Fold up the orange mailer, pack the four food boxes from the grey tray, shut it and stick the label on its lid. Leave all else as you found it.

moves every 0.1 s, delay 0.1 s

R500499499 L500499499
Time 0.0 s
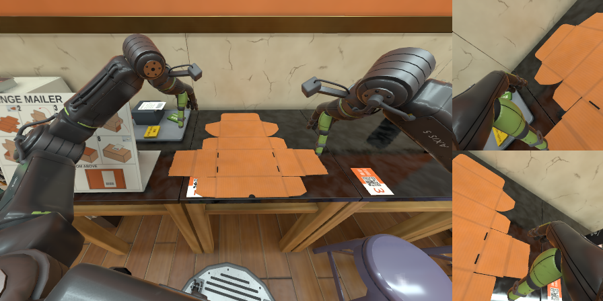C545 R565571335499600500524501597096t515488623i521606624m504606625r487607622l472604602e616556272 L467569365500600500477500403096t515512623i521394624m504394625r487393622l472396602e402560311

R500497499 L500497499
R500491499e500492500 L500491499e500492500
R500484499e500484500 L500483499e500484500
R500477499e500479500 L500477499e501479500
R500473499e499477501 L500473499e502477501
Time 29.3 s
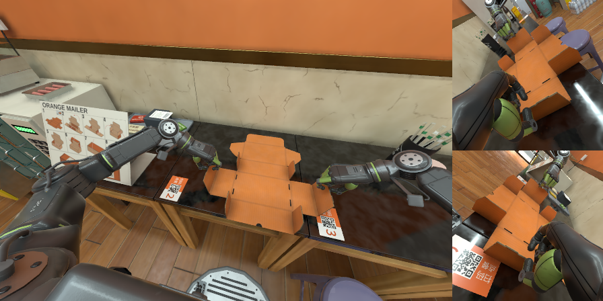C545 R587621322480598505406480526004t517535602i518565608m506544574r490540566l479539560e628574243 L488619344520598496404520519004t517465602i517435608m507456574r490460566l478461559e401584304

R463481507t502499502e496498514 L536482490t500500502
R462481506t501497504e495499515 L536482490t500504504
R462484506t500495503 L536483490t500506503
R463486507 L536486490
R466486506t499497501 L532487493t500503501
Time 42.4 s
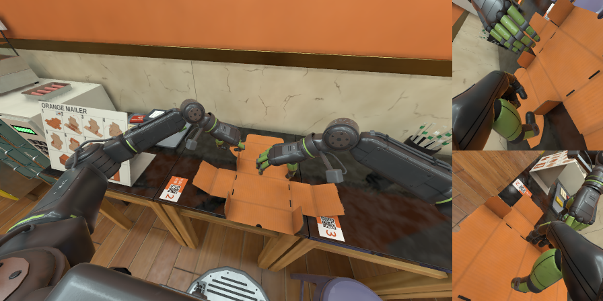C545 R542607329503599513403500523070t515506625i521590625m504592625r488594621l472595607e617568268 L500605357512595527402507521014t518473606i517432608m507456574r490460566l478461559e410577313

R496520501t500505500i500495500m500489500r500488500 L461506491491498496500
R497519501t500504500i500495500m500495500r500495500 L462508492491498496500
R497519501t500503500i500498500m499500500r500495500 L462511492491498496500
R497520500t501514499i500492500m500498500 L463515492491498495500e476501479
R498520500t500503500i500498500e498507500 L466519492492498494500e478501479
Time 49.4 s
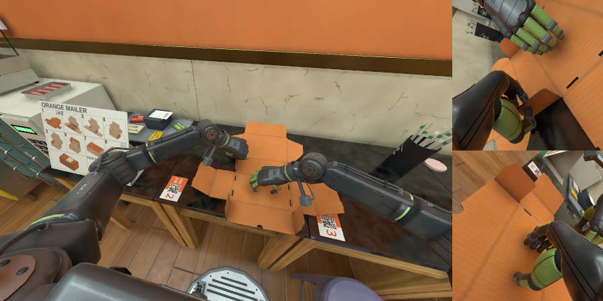C545 R539634330503599514403499522052t516513625i522581626m504580625r488581622l473583609e614580268 L513623364510590542403500523000t518464607i519450607m506454567r490460559l479460553e423584316

Rt499500500i498501500 L498494474503500499500t503479484m500500498
L497500474503500499500
L496504474502500499500i504516486m500500498r499499499l500499499
Ri499500500 L496508476502500500500
Rt499499501 L496511480502500500500
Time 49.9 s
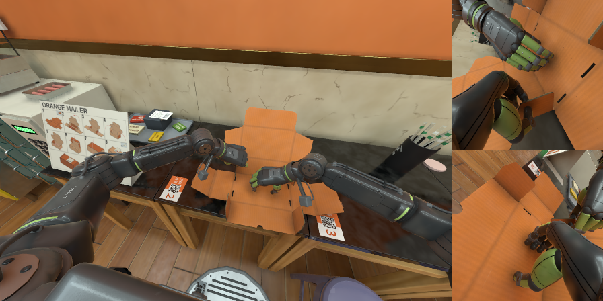C545 R539635331503599514403499523052t516514624i520582625m504580625r488581622l473583609e614580268 L511622353511587548403500523000t517463606i519449608m506454564r490459557l478459551e414584312

Ri500499500 L498511485501501500500t503480486m500501499r500498499
L498510490500501500500t502485491i503514490r500499500
L499508495t501495498i501505497m500500499
Lt500501500i500499500m500499501r500501500
Rt498498500i500498500 Lt500504500i499497500r500501500
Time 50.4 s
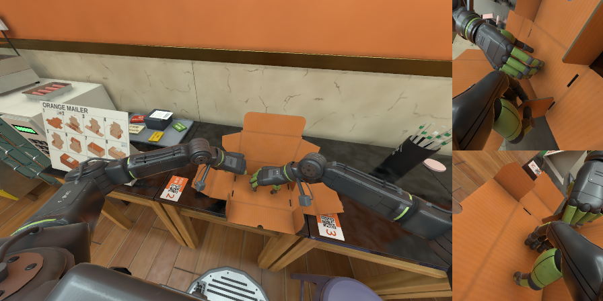C545 R539635331503599514403500523052t516514625i520582625m504580625r488581622l473583609e614580269 L510624347512586550403500523000t517463606i519449608m506455563r490458556l478459551e411587310

Lt500506500i499495500
Lt500514501i498483500m500501505r500501504l500500503
Lt500510502i498486500m500503509l500501503
Ri500498500 Lt501505501i499490500m500502508r500501507l501502506
Lt501499500m500501506
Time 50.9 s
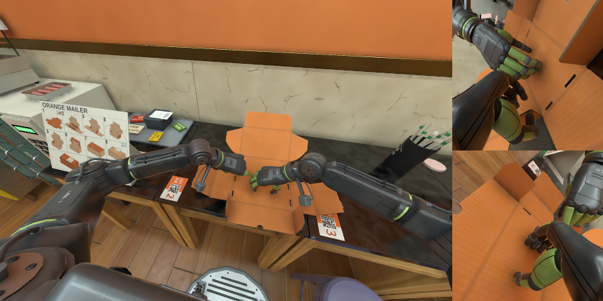C545 R539635331503599514403500523052t515513625i521581625m504580625r488581622l473583609e614580268 L510625347512586550403500523016t517476607i517433608m506456570r490459560l478459554e411587309

Ri501497500 Lr500500504l500500503
L500496500r500500502l500500502
L495481498499500500500m500500501r500500502l500500502
L486465498496499499500
R503508499500500500500t497499500 L469465501489498497500
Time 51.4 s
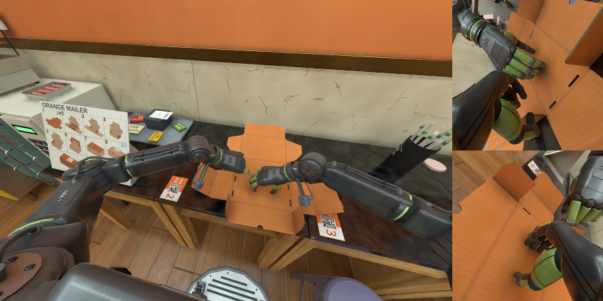C545 R539635331503599514403500523053t516513625i521581625m504580625r488581622l473583609e614580268 L509620346512586549403501523015t518474607i517432608m506457574r490460565l478461559e410585309

L453474505483498496500
Ri500496500 L444488508479498494500
Rt497499500 L441500510478497493500
L443515510480497492500
Rt496499500 L448525508483497491500
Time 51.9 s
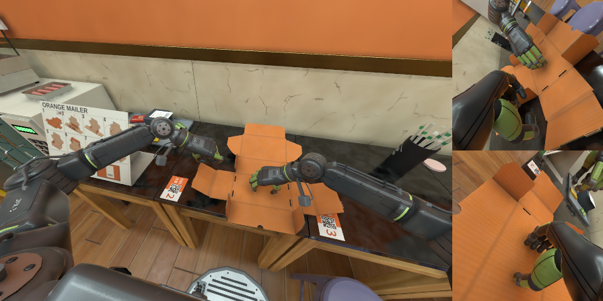C545 R539635331503599514403500524053t516513624i521581625m504580625r488581622l473583609e614580268 L482612348521596519403518516015t518474607i517432608m506457574r490460566l478461559e394577301

L460530505488497492500
L476529503493498494500
L495526500496499497500
L511521497
Rt496500499 L518514496e506505505
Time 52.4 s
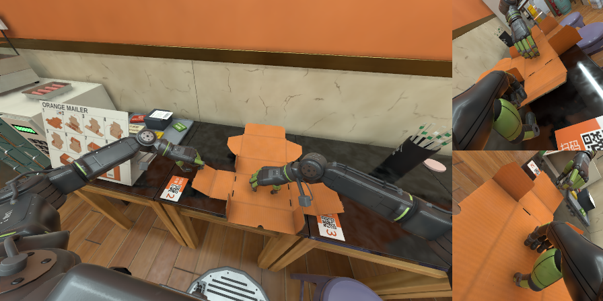C545 R539635331503599514403500524053t515512624i521580625m504580625r488581622l473583609e614580268 L469627350532595504406532509015t518474607i517432608m506457574r490460566l478461559e389581293

L519508496
Rt496500500 L518498496
R504508499t500501500 L515491496t500495500i501505500
Rt502501501i500497501 L508492498
Li500505500
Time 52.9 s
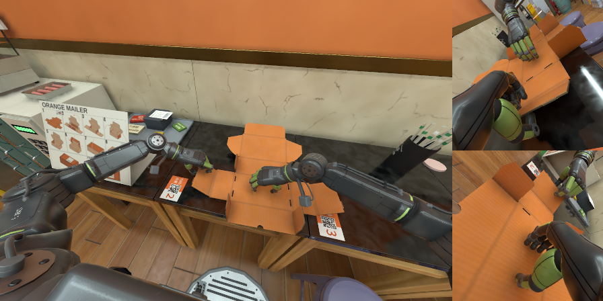C545 R539635331502599514403499523053t512513624i521581625m504580625r488581622l473583609e614581268 L477628348531595504405531509012t518472607i518434608m506457574r490460566l478461559e392583295

Rt503501501 L501499500i500505500
Lt500498500i500505500
Rt503501500 Li501505500
Rt504500500i499497500 Lt500497500i501505500
Lt500496500i501505500
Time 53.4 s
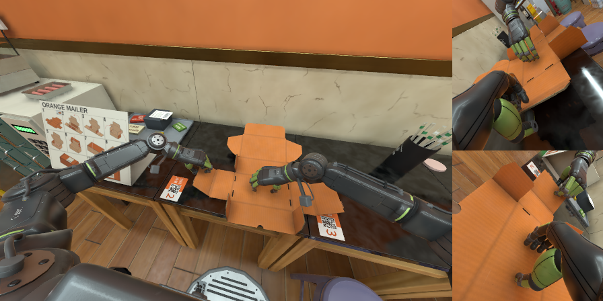C545 R539635331502599514403498523052t513513624i522580626m504580625r488581622l473583609e614581268 L477628348531595504405531509004t518468607i519442608m506457574r490460566l478461559e392583295

Rt505500500 Lt500501500i500505500
Lt500501499i500501499
Lt501496497i501504497m500500499r500500499l500500499
Rt506501500i499497499 Lt502485492i503512492m500500497r500500497l501500498
Rt506501501 Lt503479488i504517488l501500497
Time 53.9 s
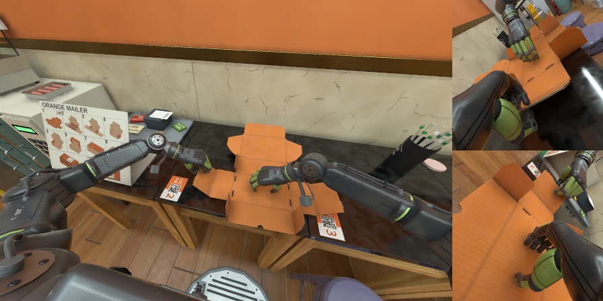C545 R539635331502599514403498523052t513513624i521580626m504580625r488581622l473583609e614581268 L477628348531595504405531509000t518466606i519447607m506457574r490460565l478461559e392583295

Lt502480488i504518487m500500497r500500497
Lt502480488m500500497r500500497l501500498
Li504519487m500500497l500500498
Lm500500497r500500497l500500498
Rt505499500 Lm500500497l500500498
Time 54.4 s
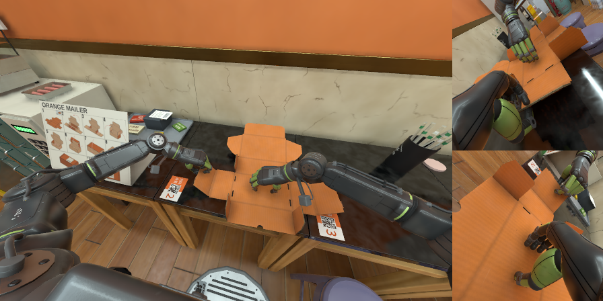C545 R540635331504599514403500523050t515515624i520579625m504580625r488581622l473583609e614580268 L478628347532595504406532509000t518464606i519447607m507456569r490460561l479461555e392583295

Rt505498500i500500501 Lm500500497r500499497l500499498
L500498500
L506490498500498501500i504519485m500500497r500499498l500499498
Rt505498501i501501501 L512481496500497501500
Ri501502500 L518474495500498503500
Ri501503500 L524470495500501505500i504517486m500499499r499499499l500499499
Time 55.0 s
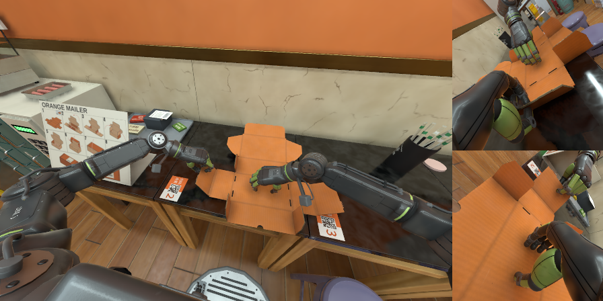C545 R539635331503599514403499523050t515514624i521578625m504580625r488581622l473583609e614580268 L480624347532595505405531507000t517463606i519448607m507456564r490459557l478459552e392582296

L532468494501503511500
Ri500504500 L538469493502503517500
L544474492502502521500t504480487i504515487r500498499
Rt505498500i500505501 L546481491502502521500e552479540
L545488491502503519500e554480534
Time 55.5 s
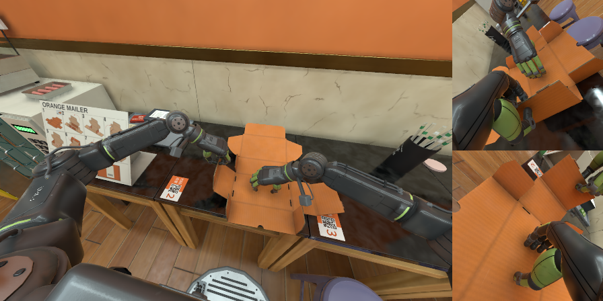C545 R540635331504599514403500523050t515514625i521578625m504580625r488581622l473583609e614580268 L499608343504600507401503511000t516465606i519450607m507454563r490457556l478458551e411572315

Rt505497500i501505501 L543495492501503516500e554484527
L537502493501502513500
Ri501505500 L529506494501501509500
Rt504496500i501505500 L516505496500501505500
Ri501505500
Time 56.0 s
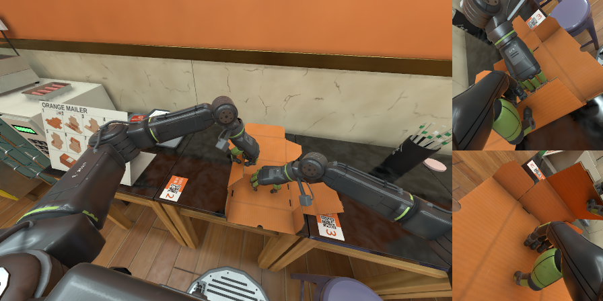C545 R539635331503599515403499523050t516515624i521579626m504580625r488581622l473583609e614580268 L515606340480597511403478514000t516465606i519450608m507453563r490457556l478458551e431566324

Rt504495500i500505500
Rt503494501
Lt504484491i503512490
Ri500506501 L500504499t501494497i501505497m500501500
Lt500501500i500499500m500500501
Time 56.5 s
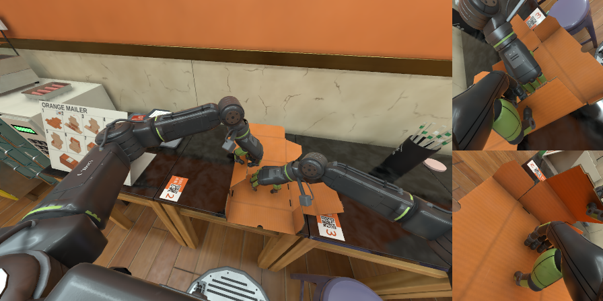C545 R540635331503599514403500523051t515514624i521581625m504580625r488581622l473583609e614580268 L516606340478597512404476514000t516465606i519450608m507454563r490457556l478458551e433566324

Rt503494501 Lt500503500i500497500
Lt500506502i499496500
Ri501503500 Lt500511501i498485499m500502504r500502503l500502504
Lt501511501i498487499m500502507r500501503l500501503
Rt503493500 Lt502509500i499492499m500501505r500502506l501502506
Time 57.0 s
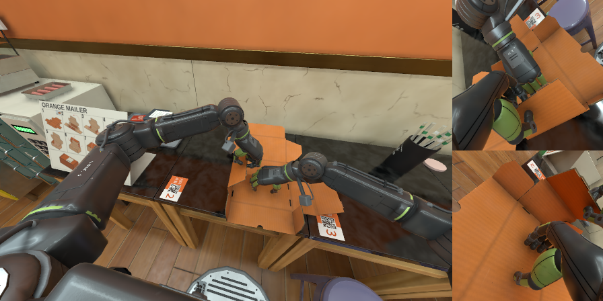C545 R539635331503599514403500523052t515514625i521581626m504580625r488581622l473583609e614580268 L516607339479597511404477515008t516471608i518443608m507454564r490457556l478459552e433566324

L499497499t502504498i500499500m500500506r500501503
L496484492500500498500t501501498m500501505l500500503
L492472483501501496500t500499498r500502503l500500502
Rt502493500i500503500 L484478468504502493500t500498499
Ri500502500 L478493456506502491500t500495499r500501503
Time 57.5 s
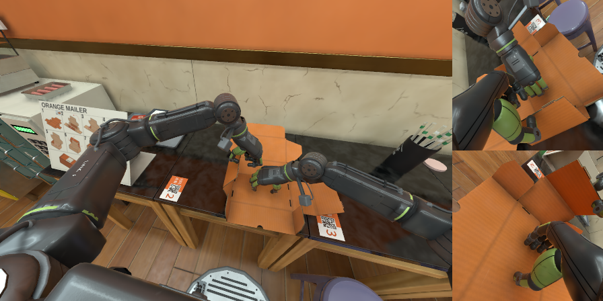C545 R539635331503599514403500523052t516514624i521581625m504580625r488581622l473583609e614580268 L515601336482598511403480515019t518480606i518435608m507456574r490459562l478460557e429565323

L475508453506502490500t500492501r500500502l501500501
L476519454506502489500e455514476
L479530460505502490500r500499501
L483537467503502493500r500499501
L489535479502502496500
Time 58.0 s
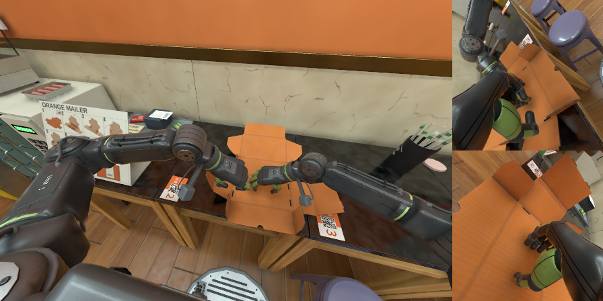C545 R539635331503599514403500523052t515513624i521581625m504580625r488581622l473583609e614580268 L503607313500597524402496517010t517471606i518435608m507457574r490460565l479461559e407571313

L496527490501501498500
L499515497
Ri501502501 L500505499
hold
hold
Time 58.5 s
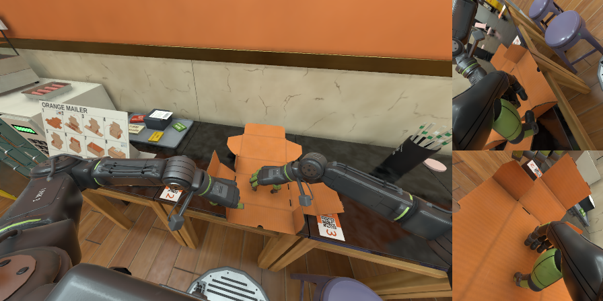C545 R539635331503599514403500523052t515513624i521581625m504580625r488581622l473583609e614580268 L500619308505597525402500519010t517471606i518435608m507457574r490460566l479461559e400578306

Rt502495501
Ri501502500
L502500501
hold
hold
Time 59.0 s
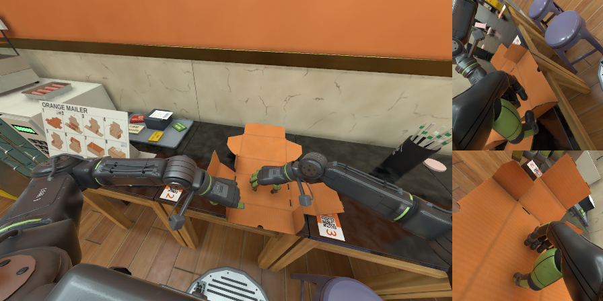C545 R540635331503599514403500523053t515513625i521581626m504580625r488581622l473583609e614580268 L501619308505597525402500519010t517471606i518435608m507457574r490460566l479461559e401578306

L501499500
Rt501495500
Ri501501500 L500501500
L500509500
L500519500
Rt501496500 L500523499
L500522499t500496500i500505500
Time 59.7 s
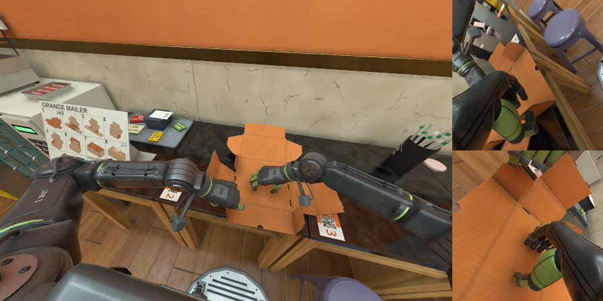C545 R539635331503599514403500523053t515513625i521581625m504580625r488581622l473583609e614580268 L501623308505597525402500519010t517471606i518435608m507457574r490460566l479461559e401580305

L501513499
L501504499t500496500i501505500
Li501505500
Rt501497500 Lt500498500i501505500
Lt500498500i500505500
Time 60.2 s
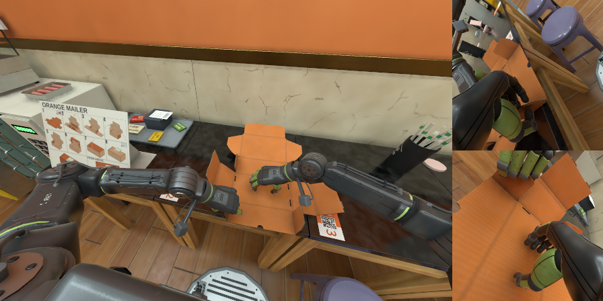C545 R539635331503599514403500523053t515513624i521581625m504580625r488581622l473583609e614580268 L501629308505597525402500519003t517467606i518441608m507457574r490460566l479461559e401583304

Ri501500500 Lt500497500i500505500
Lt500497500i500505500
Lt500501499i500501499
Lt501496497i501504497m500500499r500500499l500500499
Ri501500501 Lt502488492i503510492m500500497r500500497l500500498
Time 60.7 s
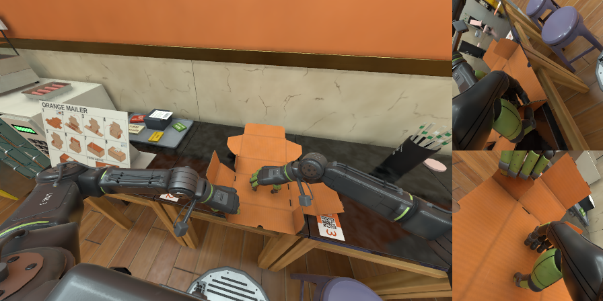C545 R540635331503599514403500523053t515513624i521581625m504580625r488581622l473583609e614580268 L501629308505597525402500519000t517465606i519448607m507457574r490460566l479461559e400583304

Rt500498501 Lt503481488i504516488l500500497
Li504516487m500500497r500500497
Ri501500500 Lt502481488i504518487m500500497r500500497l501499498
L500499500499500500500m500500497r500500497l501499498
Ri501499500 L502496504492500502500m500500497r500500497l501499498
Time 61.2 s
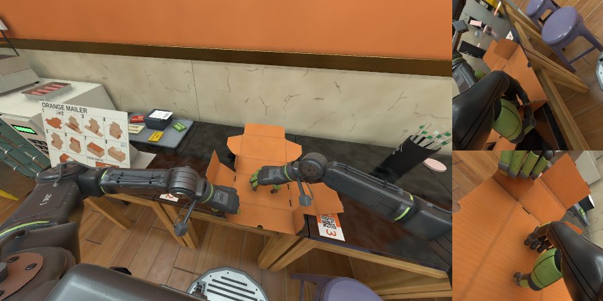C545 R539635331503599514403499524053t515513625i521581626m504580625r488581622l473583609e614580268 L501629308505597525402500519000t518463605i519448607m507456571r490460562l479460556e400583304

L505492508485499504500m500500497r500500497l500500498
L506489513478499505500
L506489518474499505500t502480487m500500497r500499497l500500498
L507489522475499505500
Ri502499500 L507490524479500504500
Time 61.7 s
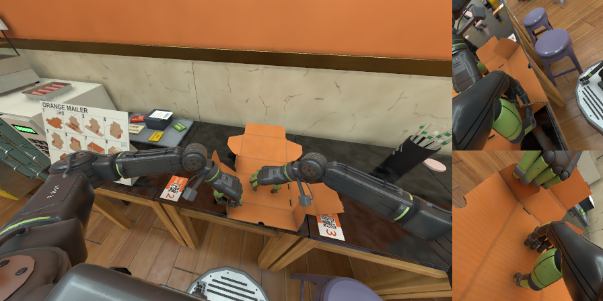C545 R540635331503599515403500524053t514512625i521580625m504580625r488581622l473583609e614580268 L503625313497599485402499519000t518464606i520450607m507454568r490459557l479460552e409579312

Rt502499500 L507493525488500502500m500500497r499499499l500499499
L507496525
Rt502500500i501499500 L507500525503499499500
Rt502505500i500497500m500499500 L506505525507499499500m500501498r500498499
Rt502509499i500496500m500498500 L505509523510499499500
